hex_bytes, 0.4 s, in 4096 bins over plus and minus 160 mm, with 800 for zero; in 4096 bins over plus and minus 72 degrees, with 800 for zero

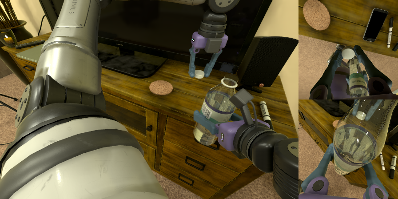R 172 284 243, -14 47 87, 99 0 16, 66. L 170 245 401, -1 100 0, 100 1 3, 32. Camera 408, 0 68 73, 100 0 0

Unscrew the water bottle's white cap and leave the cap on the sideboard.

80180180480080080067C804804C55800800964C62
